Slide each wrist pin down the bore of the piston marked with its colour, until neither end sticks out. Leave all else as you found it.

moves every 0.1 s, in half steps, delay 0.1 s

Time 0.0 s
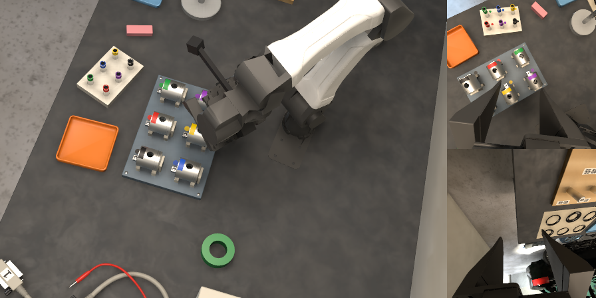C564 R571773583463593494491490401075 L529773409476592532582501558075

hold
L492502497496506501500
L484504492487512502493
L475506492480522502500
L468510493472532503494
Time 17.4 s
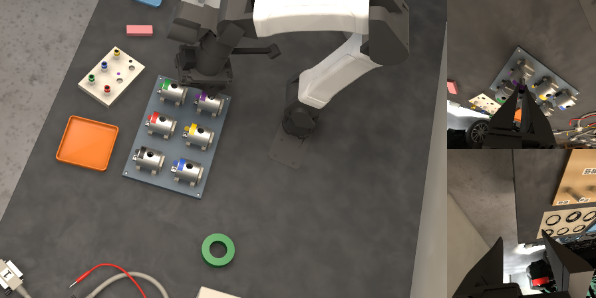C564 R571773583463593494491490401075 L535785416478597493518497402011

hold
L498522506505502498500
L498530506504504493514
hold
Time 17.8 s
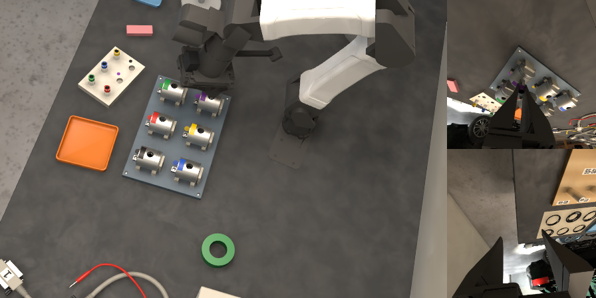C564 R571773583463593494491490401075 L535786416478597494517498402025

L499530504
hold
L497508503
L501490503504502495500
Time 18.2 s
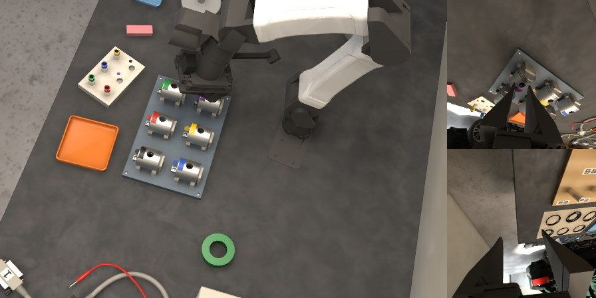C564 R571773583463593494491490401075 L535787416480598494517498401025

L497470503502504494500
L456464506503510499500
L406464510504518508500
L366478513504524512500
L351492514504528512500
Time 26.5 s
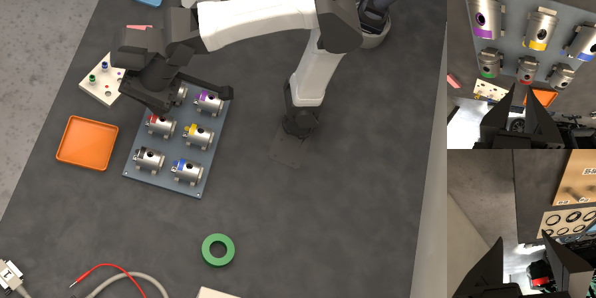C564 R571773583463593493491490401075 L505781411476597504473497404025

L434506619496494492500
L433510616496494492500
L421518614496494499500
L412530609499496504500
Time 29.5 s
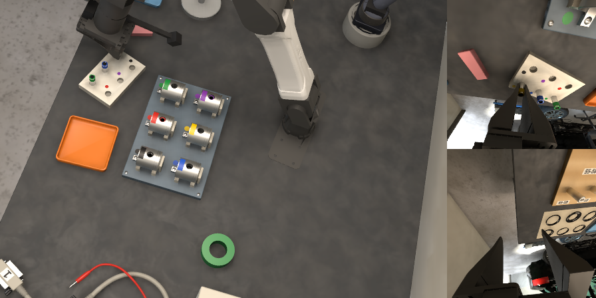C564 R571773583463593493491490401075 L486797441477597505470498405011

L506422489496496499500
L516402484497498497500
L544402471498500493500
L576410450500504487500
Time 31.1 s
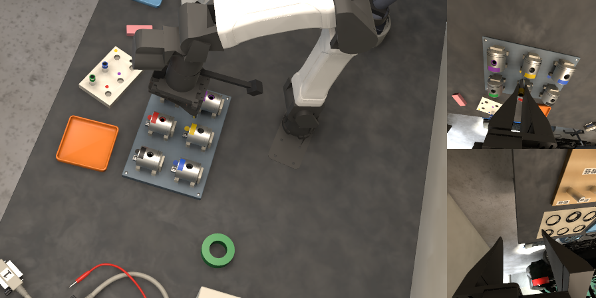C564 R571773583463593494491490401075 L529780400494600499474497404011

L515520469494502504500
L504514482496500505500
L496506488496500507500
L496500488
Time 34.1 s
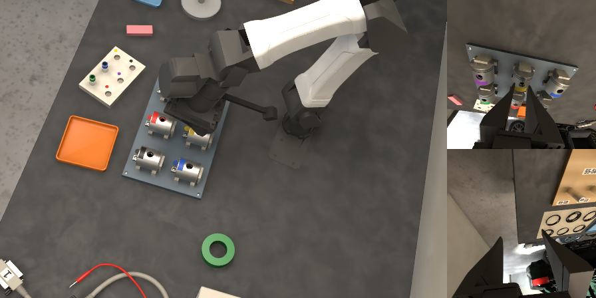C564 R571773583463593493491490401075 L531786397477597503474497403025

L449464531496488499500
L405468548496484505500
L378484566497484508500
L368496577
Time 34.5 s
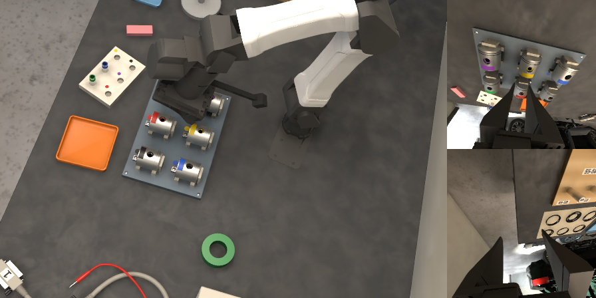C564 R571773583463593493491490401075 L519782405477597503475497403025

L366502583499484504500
L371504587497486501500
L375506588
L377510587
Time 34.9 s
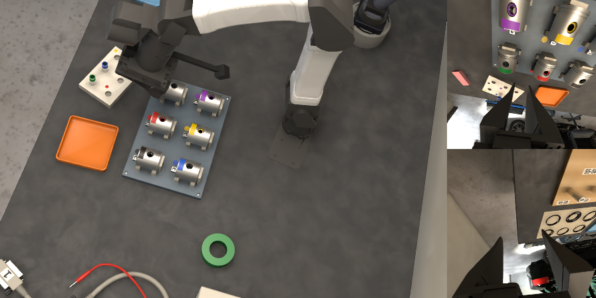C564 R571773583463593493491490401075 L503783417477597503477498403025

L379520581
L383530576497492501500
L396536564497494503500
L417538550498496506500
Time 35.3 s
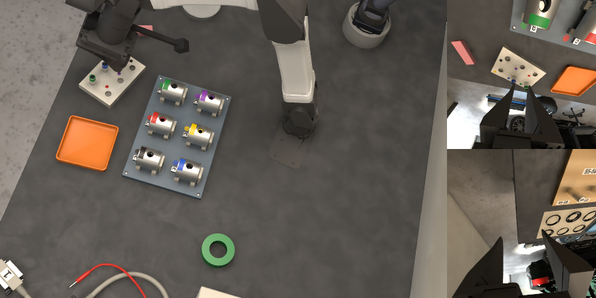C564 R571773583463593493491490401075 L484785430474597504478498403025

L447528531
hold
hold
L478502503498498506500
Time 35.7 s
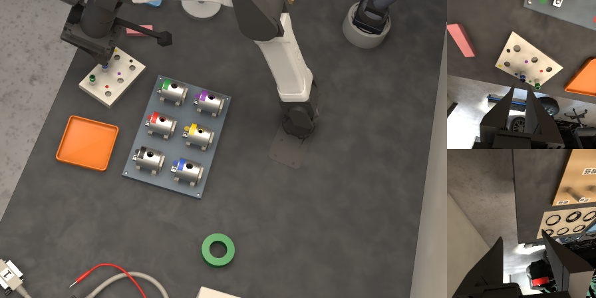C564 R571773583463593493491490401075 L480788434474597504478498402025

hold
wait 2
L485528501496502505500
L485550499
L490568492495502502500
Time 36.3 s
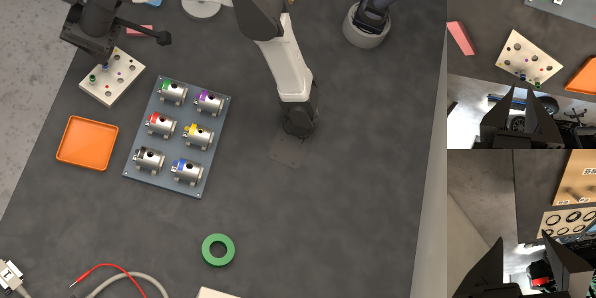C564 R571773583463593493491490401075 L479788434473596504478498402025

L500580483494500498500
L506568481493500496500
L506550483494500494500
L503534486
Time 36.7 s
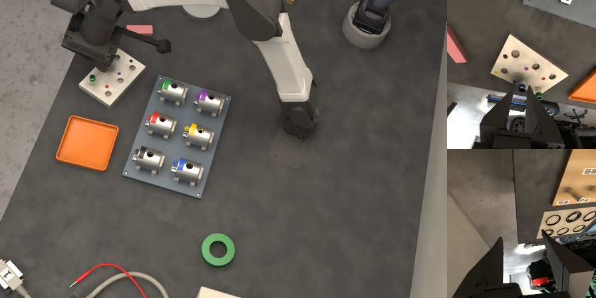C564 R571773583463593493491490401075 L480796433475597503478498402025

hold
L500524487494500498475
hold
hold
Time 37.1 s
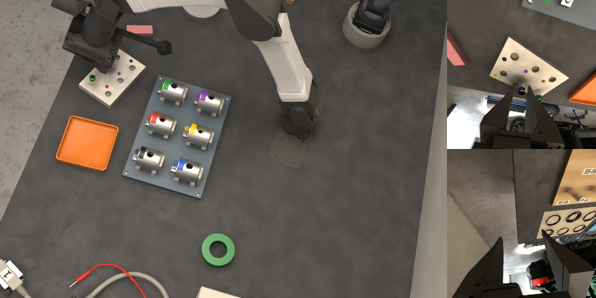C564 R571773583463593493491490401075 L480796433475597503478497402011

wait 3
L503486491
L508452490496500499500
L514420490
L524396485495500496500
L552394465499502491500
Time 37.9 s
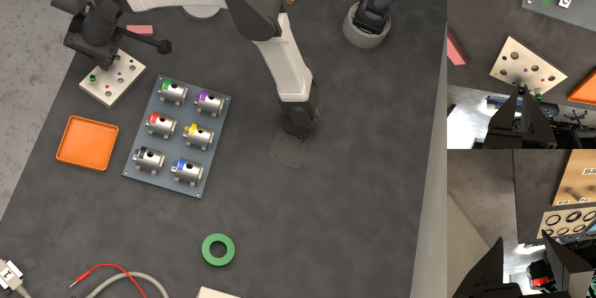C564 R571773583463593493491490401075 L481792433476597503478497402011

L580404439502502488500
L599420409502502488500
L606440388502500488500
L617468381499500485500
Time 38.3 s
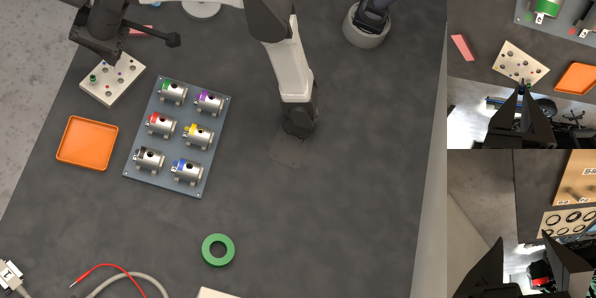C564 R571773583463593494491490401075 L489780422478597502481498402011

L618488384499502485500
L621494389499504485500
L620494391499504485500
L619490387496506486500
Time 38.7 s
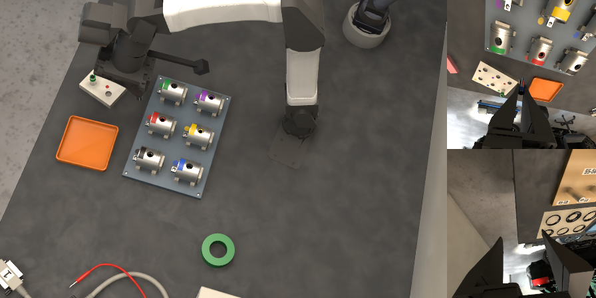C564 R571773583463593493491490401075 L503780406484599499484497401011

L621488383493506485500
L619488382493504485500
L610490388494504487500
L579500406491502495500
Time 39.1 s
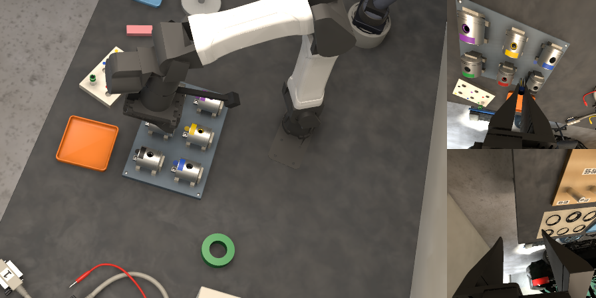C564 R571773583463593493491490401075 L518779387490599496488495401011

L546512429491502501500
L524514460493502502500
L510510478494500504500
hold
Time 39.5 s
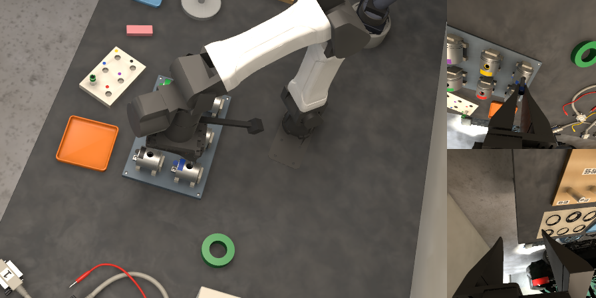C564 R571773583463593493491490401075 L527781378493600495490494401011

hold
hold
hold
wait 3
L497514497501502503500
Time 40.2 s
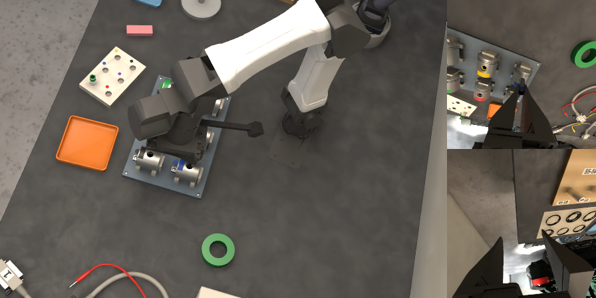C564 R571773583463593493491490401075 L526781377492600494490494401011

L493528502506502502500
L492534504
L492534504507502504500
L490524503506502508500
L486512504503502516500
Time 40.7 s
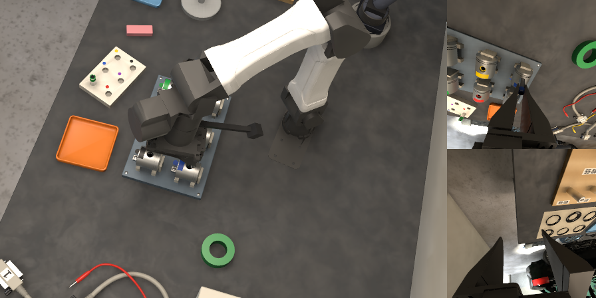C564 R571773583463593493491490401075 L526783378492600495490494401011

L471510505504504525500
L464512507508506532500
L475518504509506535500
L496520501510502533500
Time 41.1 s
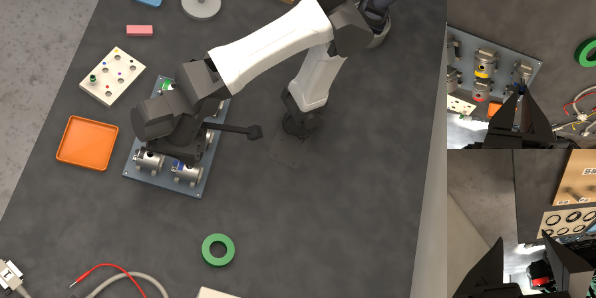C564 R571773583463593493491490401075 L525784378484599496490494401011

L500520500509502529500
hold
hold
hold
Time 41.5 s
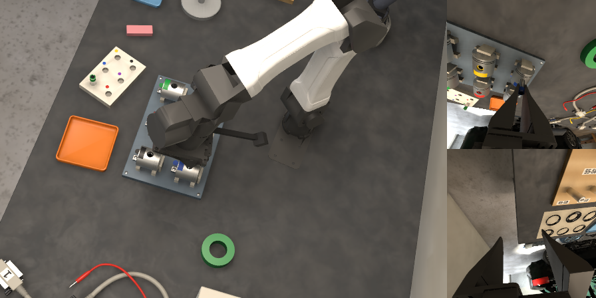C564 R571773583463593493491490401075 L525785377474597499492496400011

L496524501504504501500
L497532501505504498514
L497534501
hold
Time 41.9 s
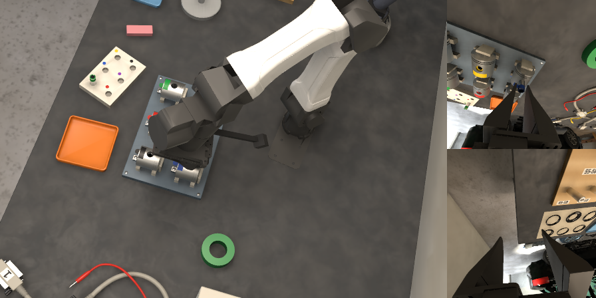C564 R571773583463593493491490401075 L525787377475597500491497400025

hold
L496510501503502499500
L496480505501498498500
L493452514497494497500
L457452532496490501500
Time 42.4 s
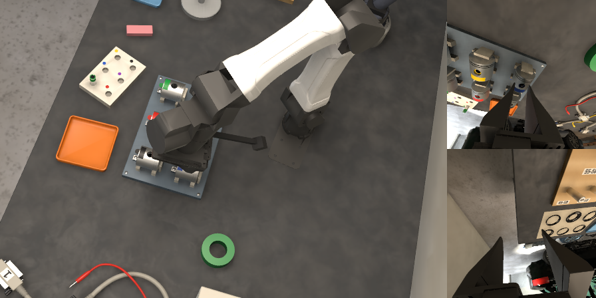C564 R571773583463593493491490401075 L525787378476597500491498400025

L417462552494488504500
L392482573
L388500586499488502500
L389508591500488500500
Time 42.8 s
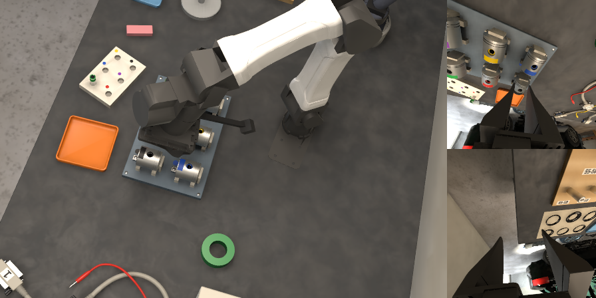C564 R571773583463593493491490401075 L514781386473596499490496401025

L388506593497490501500
L394502595496490501500
L402502595497492497500
L406504597498492495500
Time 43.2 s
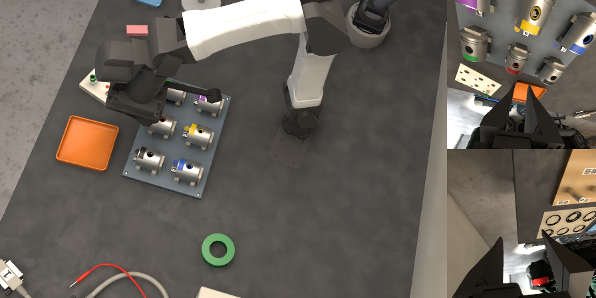C564 R571773583463593493491490401075 L497782404474597500488497401025

L408506595498494493500
L409516592496494494500
L409526585497496497500
L417538569496496501500
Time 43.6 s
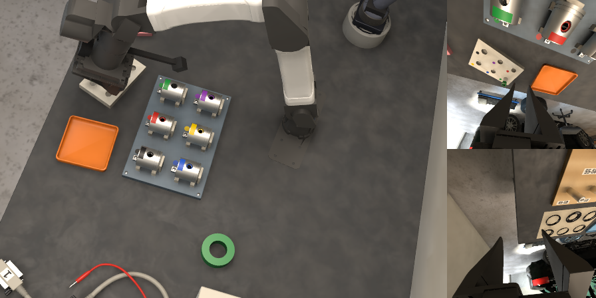C564 R571773583463593493491490401075 L483783418473596501487498401025

L430544550497496503500
L453538526497496503500
L468524512497496503500
L475512504
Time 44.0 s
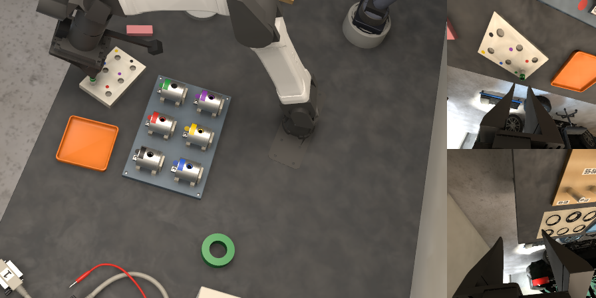C564 R571773583463593493491490401075 L475788426474596502486498401025

hold
hold
L480504502496498505500
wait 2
L484530492497500503500
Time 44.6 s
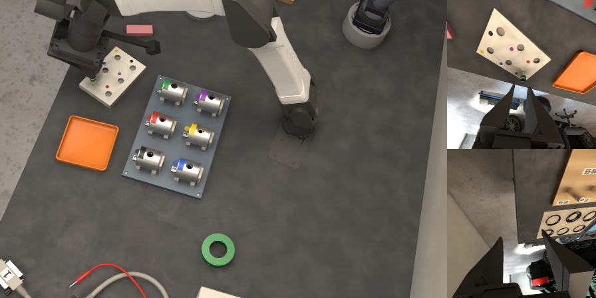C564 R571773583463593493491490401075 L475788426474596501487497401025

L486552485495500502500
L489570482
L500582481495500496500
L508572484494500494500
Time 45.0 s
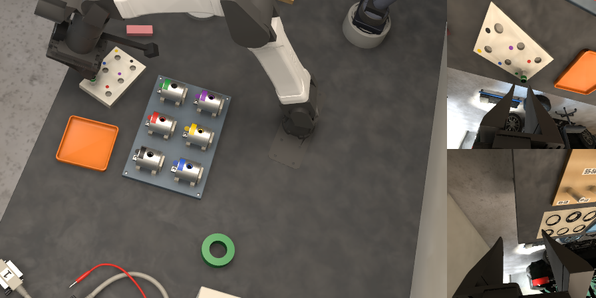C564 R571773583463593493491490401075 L474793425473596501487497401025

L506552483494500494500
L503534484
hold
L501524485494500498475
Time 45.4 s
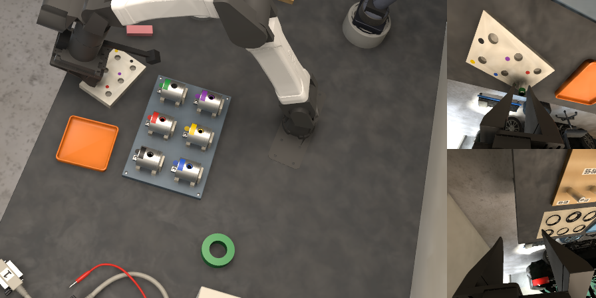C564 R571773583463593493491490401075 L475796425474597500487497401025

hold
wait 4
L504486489496500499500
L506452487
L513426487
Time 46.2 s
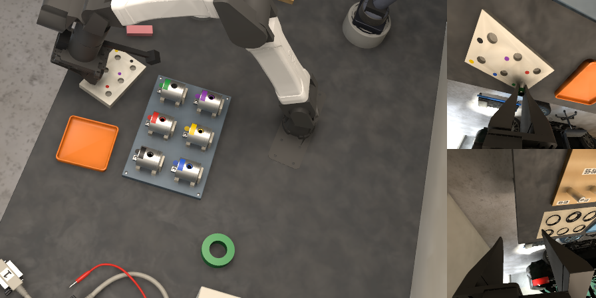C564 R571773583463593493491490401075 L475796425474597500487497401011

L523406489498502495500
L556402496499508489500
L596406503501514484500
L630414504502518482500
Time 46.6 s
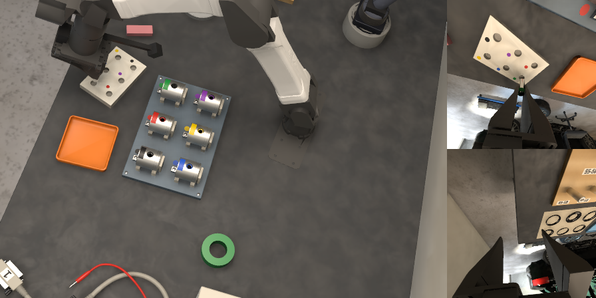C564 R571773583463593493491490401075 L481786425478598500485497401011

L647430502502518482500
L663456499503520480500
L664476495501520477500
L658488495501520479500
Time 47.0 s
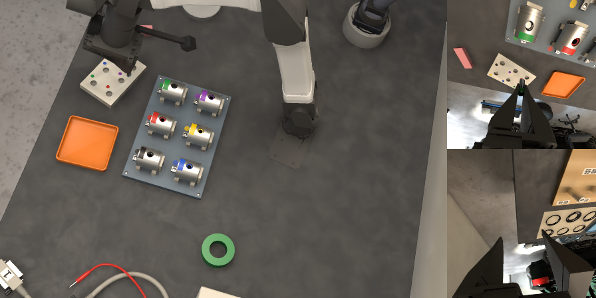C564 R571773583463593493491490401075 L499780423485599501479497402011

L641494496501518484500
L597506501503514492500
L553518506504510501500
L525518508
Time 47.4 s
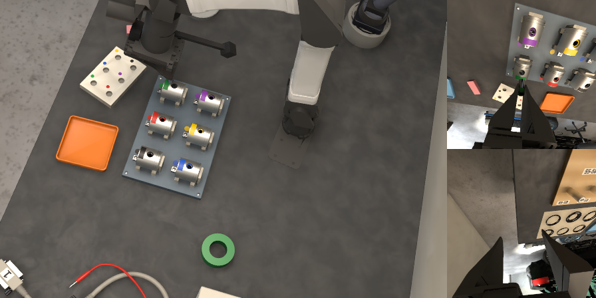C564 R571773583463593493491490401075 L516780421492600500474498403011

L508514509504506506500
hold
hold
hold
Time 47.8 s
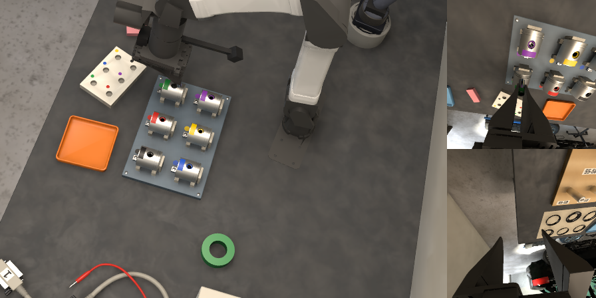C564 R571773583463593493491490401075 L517783421493600500473498404011

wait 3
L499494508
hold
hold
L498500506504502506500
L497506503
L495510502506500508500
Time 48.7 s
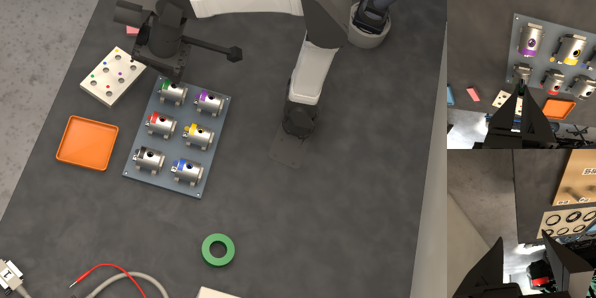C564 R571773583463593493491490401075 L517783421492600500473498404011

L493512502
L490510505507502511500
L485506506507502515500
L473506510509502522500
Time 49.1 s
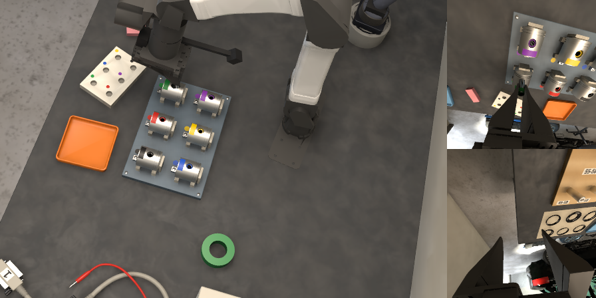C564 R571773583463593493491490401075 L517784421491600500474498403011

L464508513511502529500
L476512509512502532500
L496516505512502532500
L501512504
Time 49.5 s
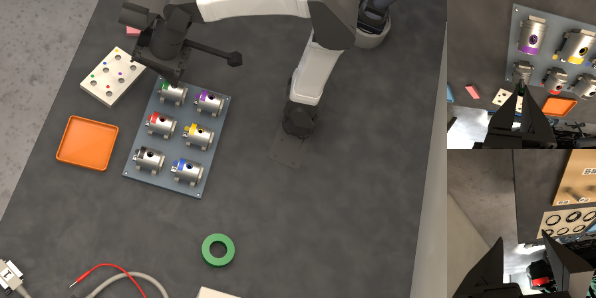C564 R571773583463593493491490401075 L516785421480598503474497403011

hold
hold
L498502506
L498500506504502506514
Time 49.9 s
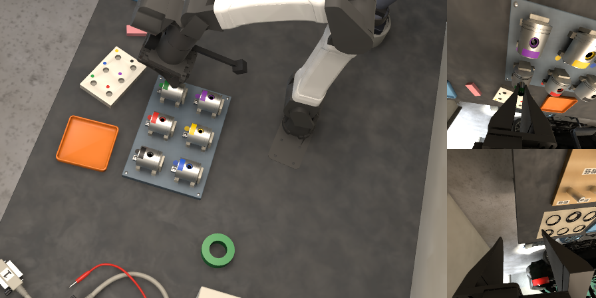C564 R571773583463593493491490401075 L516787421475597504474498403011

hold
hold
hold
L499492504
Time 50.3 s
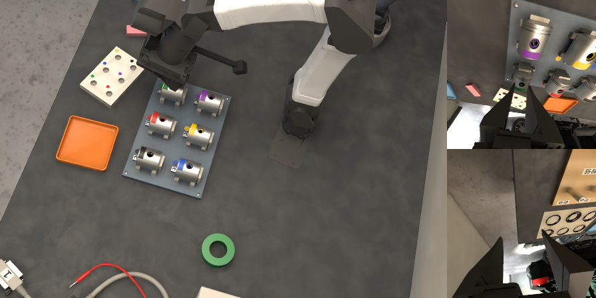C564 R571773583463593493491490401075 L516787421475597504474498403025

L506472502504502501500
L515446501503502497509
L528418497502502494500
L537392496502502494527
L549380492
L563384488503502497535
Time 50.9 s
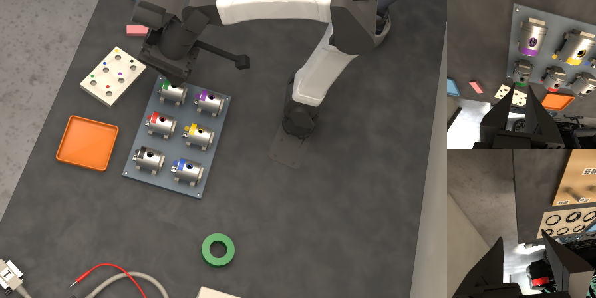C564 R571773583463593493491490401075 L517778421476597504474498403026

L561404489503502497500
L549428492503502497500
L528452497503504499500
L512470502504504501500
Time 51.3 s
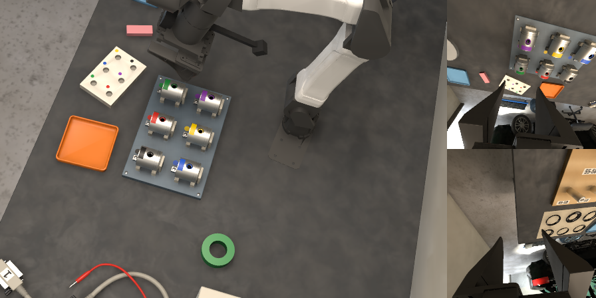C564 R571773583463593493491490401075 L523765419474596504475498403060

L503480503
hold
hold
hold
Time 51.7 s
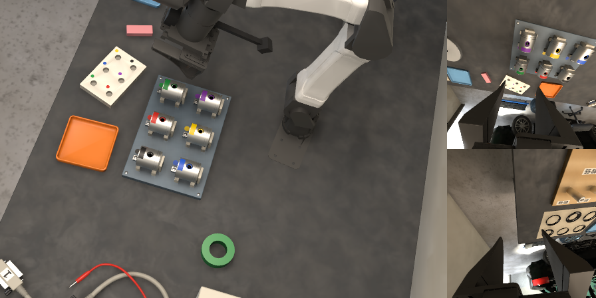C564 R571773583463593493491490401075 L523764419475597504474498403060

hold
hold
hold
hold
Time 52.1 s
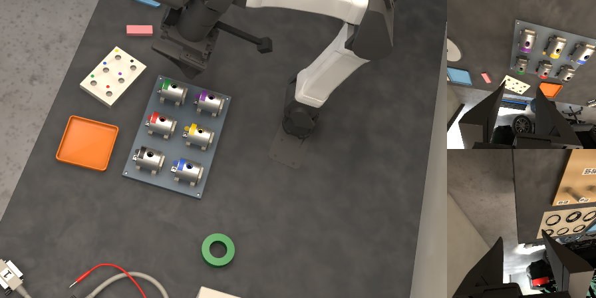C564 R571773583463593493491490401075 L523764419475597504474498403060

hold
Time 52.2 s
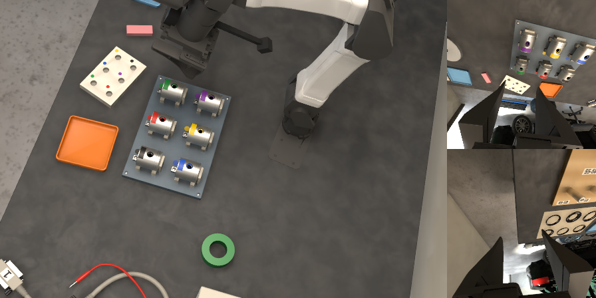C564 R571773583463593493491490401075 L523764419475597504474498403060

hold
hold
hold
hold
L501484503
done
